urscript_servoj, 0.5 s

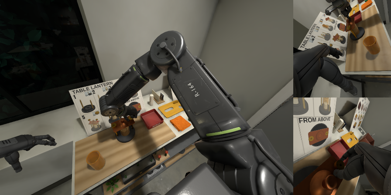R joints 120 9 -138 104 98 -79 155, 487 -135 136, 0 0 -100, 24 -97 0, 14, tips 14 22 105, 13 60 106, 5 36 58, -8 34 51, -18 33 47. L joints 119 76 -120 121 107 -50 -20, 439 236 206, 0 0 -100, -53 85 0, 81, tips 13 11 103, 20 -89 104, 5 -90 105, -9 -34 55, -18 -33 50. Torso joints 770. Base. Camera 128 -40 591, 67 -37 -64, -49 -87 0
servoj([2.0960, 0.1647, -2.4147, 1.8072, 1.7033, -1.3735, 2.7127]) # right
rq_move(211) # right
set_thumb([0.014, 0.022, 0.105]) # right
set_index([0.013, 0.060, 0.106]) # right
set_middle([0.005, 0.036, 0.058]) # right
set_ring([-0.008, 0.034, 0.051]) # right
set_little([-0.018, 0.033, 0.047]) # right
servoj([2.0808, 1.3223, -2.0946, 2.1137, 1.8644, -0.8664, -0.3438]) # left
rq_move(0) # left
set_thumb([0.013, 0.011, 0.103]) # left
set_index([0.020, -0.089, 0.104]) # left
set_middle([0.005, -0.090, 0.105]) # left
set_ring([-0.009, -0.034, 0.055]) # left
set_little([-0.018, -0.033, 0.050]) # left
set_torso([0.770])
set_base([0.000, 0.000, 0.0000])

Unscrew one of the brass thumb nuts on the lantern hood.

servoj([2.1635, 0.2206, -2.4615, 1.9821, 1.4385, -1.2135, 2.5248]) # right
rq_move(255) # right
set_thumb([0.013, 0.028, 0.103]) # right
set_index([0.013, 0.053, 0.104]) # right
set_middle([0.005, 0.036, 0.059]) # right
set_ring([-0.008, 0.034, 0.052]) # right
set_little([-0.018, 0.032, 0.048]) # right
servoj([2.0817, 1.3215, -2.0945, 2.1159, 1.8624, -0.8664, -0.3402]) # left
set_thumb([0.013, 0.010, 0.103]) # left
set_base([0.000, 0.000, -0.0002])
